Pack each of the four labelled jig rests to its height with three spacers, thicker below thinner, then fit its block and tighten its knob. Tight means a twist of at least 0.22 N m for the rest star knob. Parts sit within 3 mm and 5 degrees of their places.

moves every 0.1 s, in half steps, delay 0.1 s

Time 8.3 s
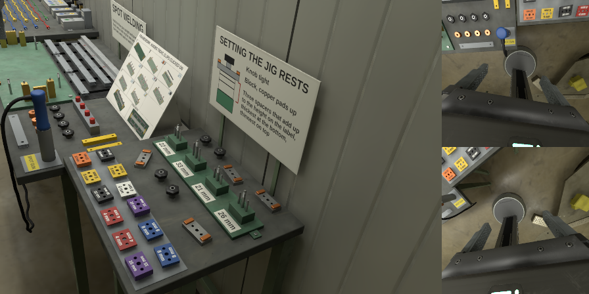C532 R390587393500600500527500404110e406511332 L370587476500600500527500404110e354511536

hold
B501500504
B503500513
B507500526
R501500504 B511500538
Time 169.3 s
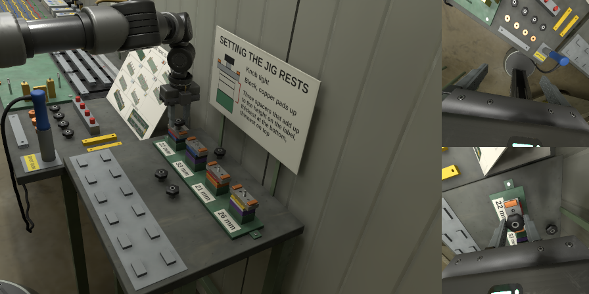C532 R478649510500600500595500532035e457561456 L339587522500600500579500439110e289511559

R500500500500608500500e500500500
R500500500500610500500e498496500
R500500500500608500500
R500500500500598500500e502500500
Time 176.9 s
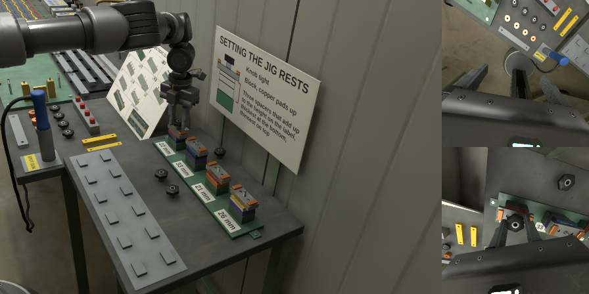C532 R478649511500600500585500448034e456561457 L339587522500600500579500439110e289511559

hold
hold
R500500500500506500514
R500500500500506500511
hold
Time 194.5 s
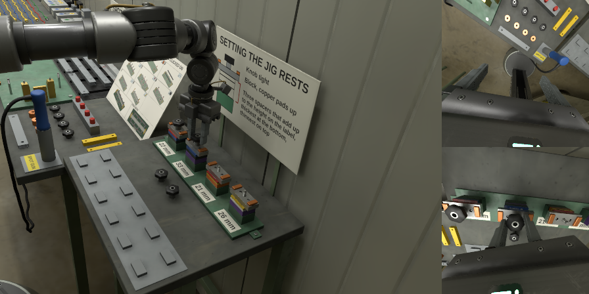C532 R494646485500600500565500424034e468557433 L338587522500600500579500439110e289511559

R500502500500548500500
R500500500500516500500
hold
hold
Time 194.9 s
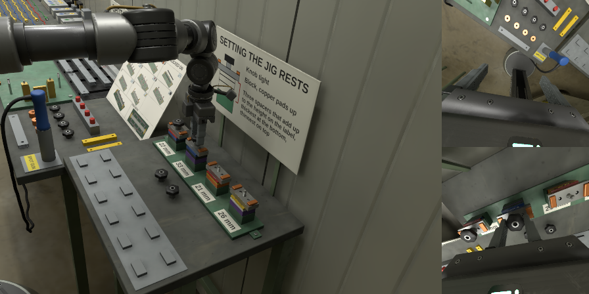C532 R493646485500600500540500408034e468558433 L339587522500600500579500439110e289511559

R500500500500464500514
R500500500500428500511
R500500502500406500500e497482505
R500500500500396500500
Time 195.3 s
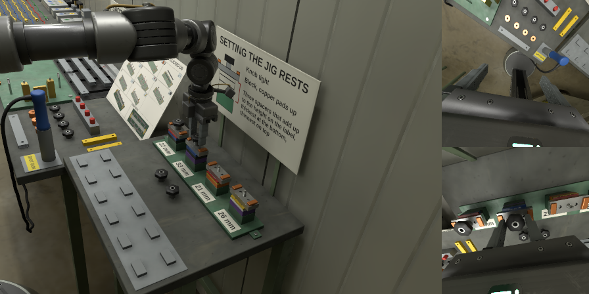C532 R494646485500600500569500428048e468556434 L339587522500600500579500439110e289511559

R500500500500392500500
R500500500500394500500
R500500500500392500500
R500498500500390498500e500496498
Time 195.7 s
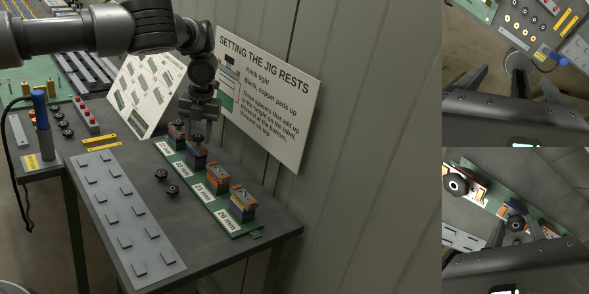C532 R494646485500600500600500501045e467552435 L339587522500600500579500439110e289510559

R500500500500390498500
R500502498500392500500e500500500
R500500500500390500500e500504502
R500500500500392500500
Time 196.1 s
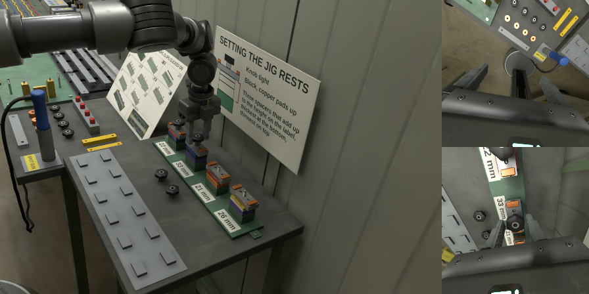C532 R494646485500600500566500575045e467553434 L339587522500600500579500439110e289511559

R500498500500392500500e500500500
R498498500500390500500e503508496
R498500498500390498500
R500500500500392498500e500500500
